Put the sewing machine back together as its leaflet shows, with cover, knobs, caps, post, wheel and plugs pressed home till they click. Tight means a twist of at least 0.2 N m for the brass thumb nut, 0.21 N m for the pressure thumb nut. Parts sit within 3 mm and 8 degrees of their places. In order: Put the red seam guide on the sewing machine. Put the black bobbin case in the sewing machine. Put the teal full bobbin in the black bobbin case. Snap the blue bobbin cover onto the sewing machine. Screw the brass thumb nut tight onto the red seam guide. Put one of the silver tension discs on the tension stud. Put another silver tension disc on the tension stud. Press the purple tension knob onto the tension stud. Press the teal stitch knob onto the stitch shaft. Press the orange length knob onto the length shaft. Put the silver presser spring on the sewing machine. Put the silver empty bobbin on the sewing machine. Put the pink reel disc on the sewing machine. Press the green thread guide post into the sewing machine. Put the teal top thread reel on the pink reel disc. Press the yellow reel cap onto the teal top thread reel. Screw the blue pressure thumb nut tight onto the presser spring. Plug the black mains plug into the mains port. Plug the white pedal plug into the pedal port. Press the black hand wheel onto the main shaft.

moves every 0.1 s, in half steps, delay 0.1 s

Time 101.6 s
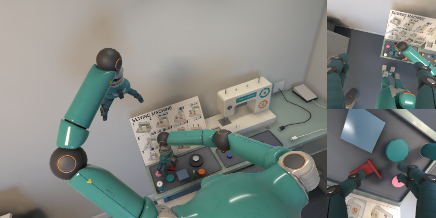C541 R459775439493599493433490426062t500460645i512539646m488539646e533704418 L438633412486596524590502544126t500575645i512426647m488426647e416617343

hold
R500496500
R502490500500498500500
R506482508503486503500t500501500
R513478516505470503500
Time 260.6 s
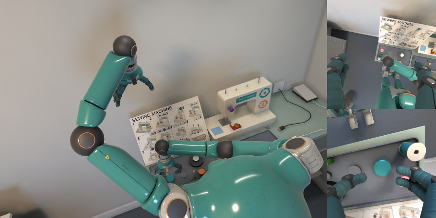C541 R462769425500600500401500487052t500465632i512534633m488534634e536721417 L447634430486596524590502543126t500575645i512426647m488426647e424617360

R497526503500512500500e501496506
R497538503500512500500e500502500
R498540501500510500500
R498534500
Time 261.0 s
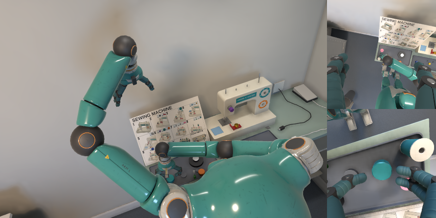C541 R462775425500600500400500494052t500465632i512534633m488534634e536721418 L447634430486596524590502543126t500575645i512426647m488426647e424617361

R500524500t500505497i500496497m500497497
R500516500t500506497m500496497
R500508498i500496498m500496498
R500504498i500496499m500497499
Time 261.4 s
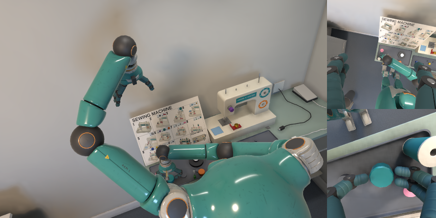C541 R462780425500600500400500496043t500470630i512530631m488530631e536722416 L447634430486596524590502543126t500575645i512426647m488426647e424617361

R500502500i500495500m500495500
Rt500507500i500495500m500495500
Rt500506500i500495500m500495500
Rt500501499i500499499m500499499
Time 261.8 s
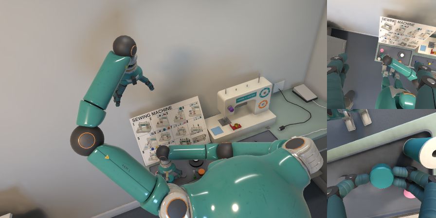C541 R462780425500600500400500496037t500472630i512526631m488527631e536723416 L447634430486596524590502543126t500575645i512426647m488426647e424617361

Rt500503498i500496498m500496498
R500498500t500506497i500494497m500493497
R500492500t500508497i500494498
R503484505502500500500t500508497i500493498m500493498
R515474522508498502500
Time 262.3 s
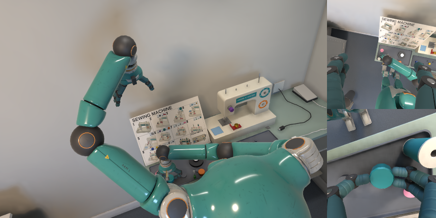C541 R462779425500600500400500496036t500472629i512525630m488526630e536722417 L447634430486596524590502543126t500575645i512426647m488426647e424617361

R529466542514498503500
R546462565519498505500
R559458582525496508500
R565458590529494509500
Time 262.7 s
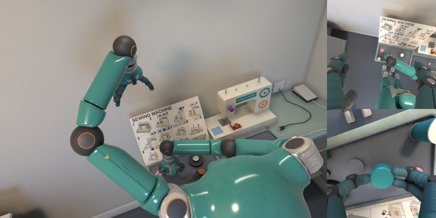C541 R467773434497600509400498494036t500472629i512525630m488526630e543723423 L447634430486596524590502543126t500575645i512426647m488426647e424617361

R565460590529494507500
R564460587529496507500
R564460587529496507500
R563462589529496507500
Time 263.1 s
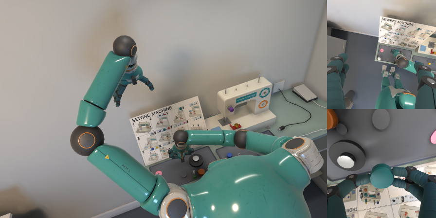C541 R481763454490595530401493489036t500473629i512525630m488526631e560723434 L447634430486596524590502543126t500575645i512426647m488426647e424617361

R565462591529496507500
R565460591530496505500
R565460590530496505500
R563460589529496507500
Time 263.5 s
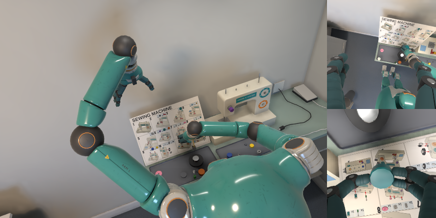C541 R495754474485585550402491484036t500473629i512525630m488526630e577720441 L447634430486596524590502543126t500575645i512426647m488426647e424617361

R560462584527496506500
R546472565522498503500
R530484540514498501500
R514492520508500502500
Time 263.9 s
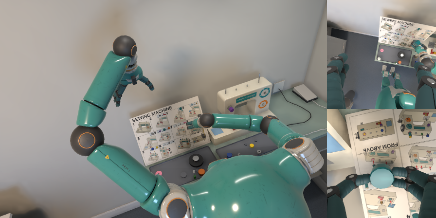C541 R508746491480573565402491480036t500473629i512525630m488526631e592717444 L447634430486596524590502543126t500575645i512426647m488426647e424617361

R506496510
R501498504
hold
hold
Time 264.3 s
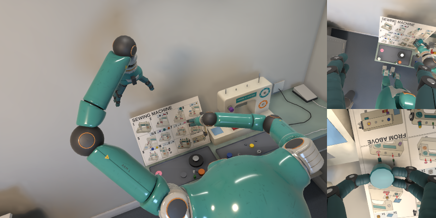C541 R510745494479571568403491479036t500473629i512525630m488526631e595717444 L447634430486596524590502543126t500575645i512426647m488426647e424617361

hold
B499498500
B497494500
B494488500
B490481500
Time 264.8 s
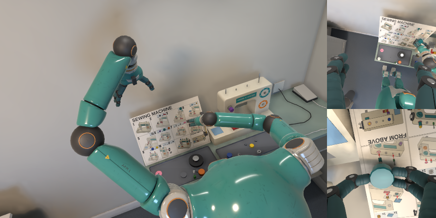C541 R511745494479571568403491480036t500473629i512525630m488526631e597716444 L448634429486596524590502543126t500575645i512426647m488426647e427617360

B487475500
B485471501
B484468501
B483466501
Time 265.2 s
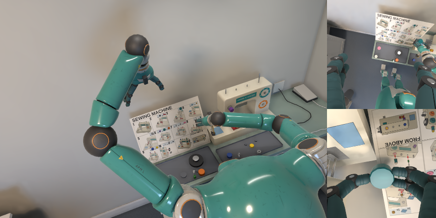C541 R523745492479571568403491479036t500473629i512525630m488526631e610716441 L461634427486596524590502543126t500575645i512426647m488426647e440617358

B483465500
B483466500
B484469500
B486473501
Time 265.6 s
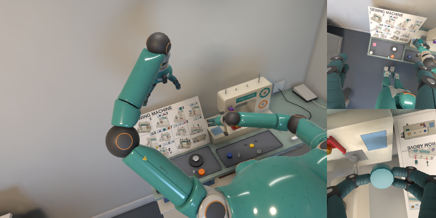C541 R540745489479571568403491479036t500473629i512525630m488526631e627716439 L478634424486596524590502543126t500575645i512426647m488426647e456617355

R498500500 B489478501
B492483500
B495489500
hold
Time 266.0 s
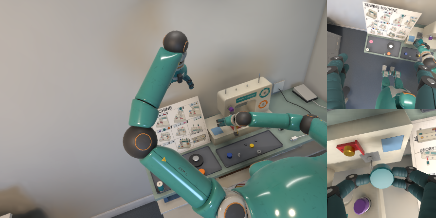C541 R550745487479571568403491479036t500473629i512525630m488526631e635716438 L488634423486596524590502544126t500575645i512426647m488426647e465617353

hold
hold
R515496506506500501500 B500499500
R538490511514498503500
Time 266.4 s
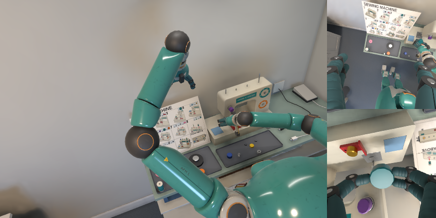C541 R550745488479570568403491479036t500473629i512525630m488526631e637717438 L487634423486596524590502544126t500575645i512426647m488426647e465617353

R568482518522498503500
R587476525530498505500
R595474531534496506500
R601472533537496507500
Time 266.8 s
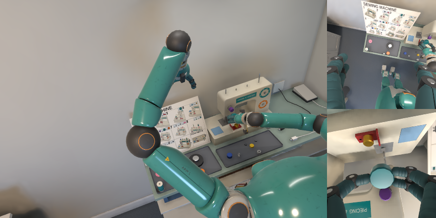C541 R563741492476559577403492477036t500473629i512525630m488526631e650716435 L488634423486596524590502544126t500575645i512426647m488426647e465617353

R605472534537498507500
R605472532538498505500
R603472533538498505500
R603472533538498505500e580482443
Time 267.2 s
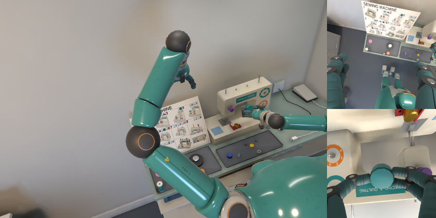C541 R586734499472534590404495472036t500473629i512525630m488526631e673714425 L488634423486596524590502544126t500575645i512426647m488426647e465617353

R599474532536498505500e567486446
R592476528534498504500e550496448
R569484521526500504500e532504460
R544488515518500502500
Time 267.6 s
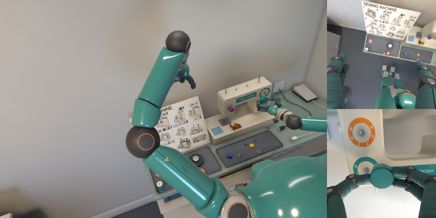C541 R609727507470506595405499470036t500473629i512525630m488526631e690711411 L488634423486596524590502544126t500575645i512426647m488426647e465617353

R521496507
R509496504504502501500
R503498503
hold
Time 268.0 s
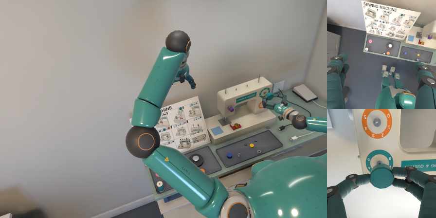C541 R613726508470500595405500470036t500473629i512525630m488526631e690712410 L488634423486596524590502544126t500575645i512426647m488426647e465617354

hold
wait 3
R499500498
hold
hold
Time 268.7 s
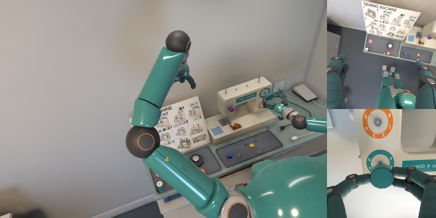C541 R613726508470500595405500470036t500473629i512525630m488526631e690712410 L488634423486596524590502544126t500575645i512426647m488426647e465617354

hold
R500500502
R499500506
R498502508500498500500
R500504508
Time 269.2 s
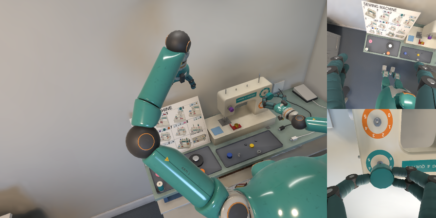C541 R613726509470500595405500470036t500473629i512525630m488526631e690712410 L488634423486596524590502544126t500575645i512426647m488426647e465617354

R500502510
R500502510498500500500
R498504510
R500504510
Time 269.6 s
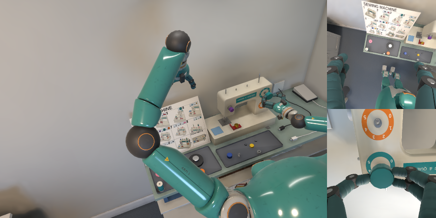C541 R612727511469501595405500469036t500473629i512525630m488526631e689713411 L488634423486596524590502544126t500575645i512426647m488426647e465617354

R500504510
R498502510
R498502510498498500500
R498502510
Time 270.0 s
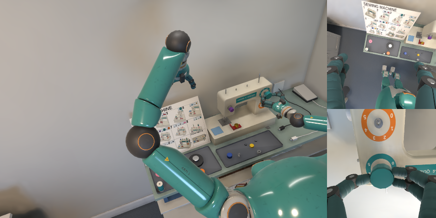C541 R612727513469501595405500469036t500473629i512525630m488526631e688713412 L488634423486596524590502544126t500575645i512426647m488426647e465617354

R498500510
R496500509
R496500509
R495500511
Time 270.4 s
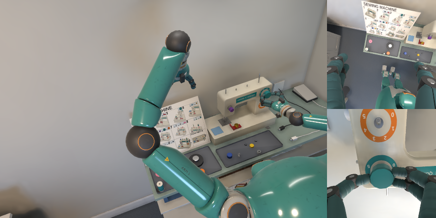C541 R612728515469502595405500469036t500473629i512525630m488526631e687713413 L488634423486596524590502544126t500575645i512426647m488426647e465617354

R495500511
R496500509
hold
hold
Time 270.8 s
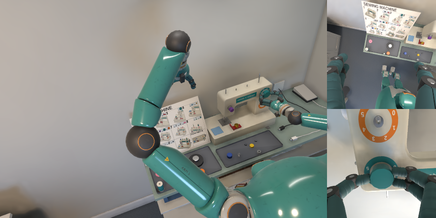C541 R611728517469502595405500469036t500473629i512525630m488526630e686714414 L488634423486596524590502544126t500575645i512426647m488426647e465617354

hold
R497500503t500510497i500492497m500491497
R496500507t500517493i500486494m500485494
R495498511t500522489i500482491m500481491
R494498515
R493500519i500481492
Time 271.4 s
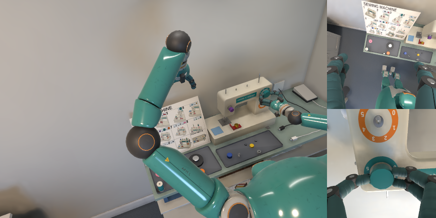C541 R611728517469502595405500469035t500473628i512525630m488525630e686714414 L488633422486596524590502544126t500575645i512426647m488426647e465617354

R493500521t500522489
R492500525
R491500529
R488500532
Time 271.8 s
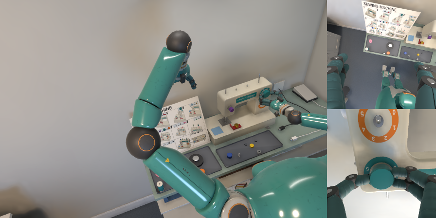C541 R611728518468502595405500468036t500472628i512525629m488525629e685714415 L489633422486596524590502544126t500575645i512426647m488426647e465617354

R497502505
hold
hold
hold
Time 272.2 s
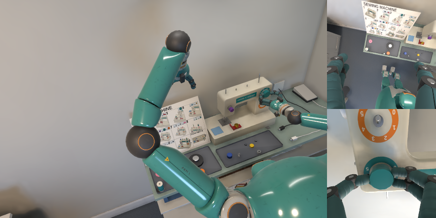C541 R611728517469502595405500469035t500472628i512525630m488525630e685714414 L488634423486596524590502544126t500575645i512426647m488426647e465617354

hold
hold
R496498501
R499498496
R499498496
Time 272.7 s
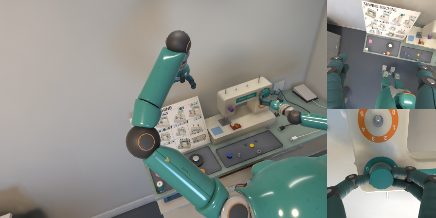C541 R611728517469502595405500469035t500472628i512525630m488525630e686714414 L488634423486596524590502544126t500575645i512426647m488426647e465617354

R497498495
hold
hold
Rt500518492i500486494m500486494
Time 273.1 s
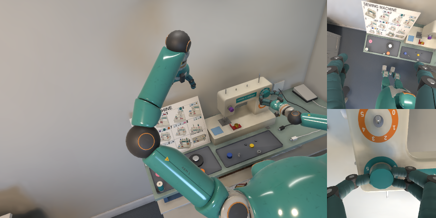C541 R611728517469502595405500469035t500473629i512525630m488525630e686714414 L488634423486596524590502544126t500575645i512426647m488426647e465617354

R497500497t500506498i500495498m500495498
Rt500499500i500501500m500501500
Rt500498500i500502500m500502500
R498500500t500497500i500504500m500503500
Rt500497500i500505500m500504500
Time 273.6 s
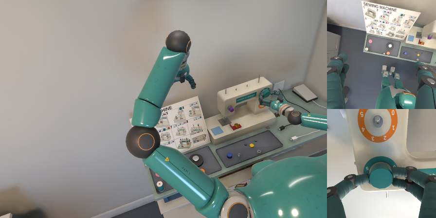C541 R611728517469502595405500469039t500470629i512526631m488526630e686714414 L488634423486596524590502544126t500575645i512426647m488426647e465617353

Rt500497500i500505500m500504500
Rm500503500
R504500493t500500501
R507498481i500499500
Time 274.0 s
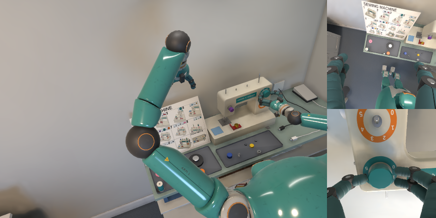C541 R611728517469502595405500469047t500467629i512531631m488530630e686714414 L488634423486596524590502544126t500575645i512426647m488426647e465617353

R505500464499500498500t500502501m500498500
R498504450496500493500t500500501i500499500m500499500
R471512440489500485500t500502500i500498500m500498500
R438520433479498476500t500501499i500501500m500501500
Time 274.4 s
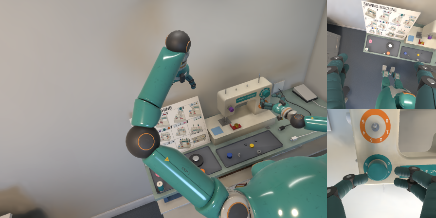C541 R611728508469506595405503469045t500468630i512530631m488530630e689712411 L488634423486596524590502544126t500575645i512426647m488426647e465617354

R416526432474496471500i500501500
R409530433471494466500i500501500e453488557
R405534432469492466500e438496561
R404532431469490466500e421506561
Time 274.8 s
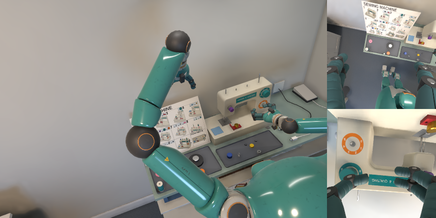C541 R593735493470531590408517464045t500469629i512531631m488530630e683709419 L488634423486596524590502544126t500575645i512426647m488426647e465617354

R402530431469490468500e410512558
R405532434469488468500
R405532434469486468500
R403534431468486470500
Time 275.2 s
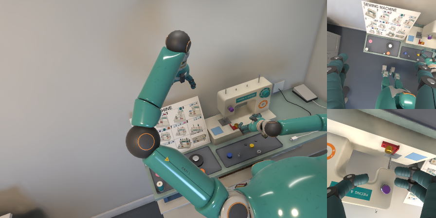C541 R569744476475560576420530449045t500469629i512531631m488531630e659712434 L488634423486596524590502544126t500575645i512426647m488426647e465617353

R403532431468484472500
R405532434468484472500
R405532434467482474500
R403534433465480475500
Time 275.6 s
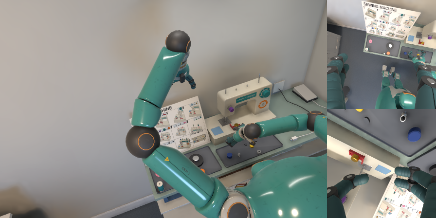C541 R549752461482581556434532432045t500469629i512531631m488531630e633713439 L488634423486596524590502544126t500575645i512426647m488426647e465617354

R403534433464480477500
R405534434466480477500
R407534434466478479500
R405534434465476481500
